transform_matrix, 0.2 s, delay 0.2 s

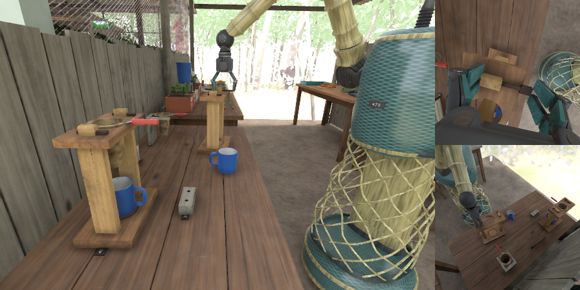R 652 -497 1050, 0 1 -100, -83 56 1, 90. Base. Camera 1170 537 1187, -40 -84 -36, -91 42 2
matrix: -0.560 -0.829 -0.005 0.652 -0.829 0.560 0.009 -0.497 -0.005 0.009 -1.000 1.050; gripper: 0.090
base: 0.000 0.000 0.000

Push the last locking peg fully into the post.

matrix: -0.555 -0.832 -0.004 0.657 -0.832 0.555 -0.003 -0.501 0.005 0.002 -1.000 1.053; gripper: 0.076
